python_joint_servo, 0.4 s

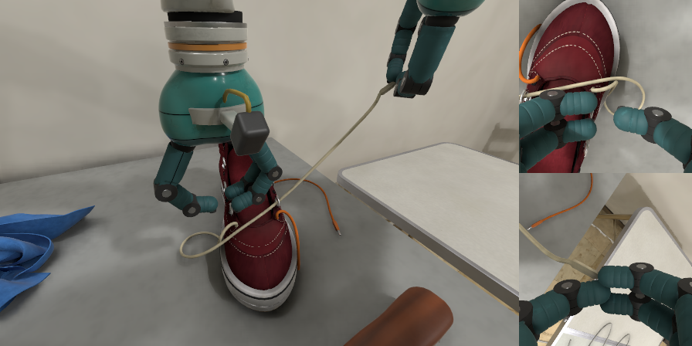R joints 80 68 -60 131 66 -102 111, 436 -237 1017, 44 -24 -86, 71 -49 50, 0, tips 0 -5 129, 12 3 130, -12 3 130. L joints 110 29 -102 97 99 -62 9, 407 -21 896, 4 1 -100, -22 98 0, 12, tips 0 15 130, 12 -14 130, -12 -14 130. Torso joints 481. Base. Head -12 30. Camera 197 -18 1061, 85 -18 -50, -21 -98 0
right.servo_j([1.396, 1.189, -1.043, 2.293, 1.146, -1.782, 1.931])
right.gripper.move(0.000)
right.move_thumb(0.000, -0.005, 0.129)
right.move_index(0.012, 0.003, 0.130)
right.move_middle(-0.012, 0.003, 0.130)
left.servo_j([1.919, 0.506, -1.782, 1.701, 1.729, -1.088, 0.166])
left.gripper.move(0.012)
left.move_thumb(0.000, 0.015, 0.130)
left.move_index(0.012, -0.014, 0.130)
left.move_middle(-0.012, -0.014, 0.130)
torso.move(0.481)
base.move(0.000, 0.000, 0.000)
head.move(-0.209, 0.526)

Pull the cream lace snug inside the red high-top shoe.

right.servo_j([1.404, 1.432, -0.916, 2.247, 1.298, -1.709, 1.694])
right.move_thumb(0.000, -0.004, 0.128)
right.move_index(0.012, 0.002, 0.129)
right.move_middle(-0.012, 0.001, 0.130)
left.servo_j([1.907, 0.499, -1.787, 1.692, 1.718, -1.082, 0.165])
left.move_thumb(0.000, 0.016, 0.129)
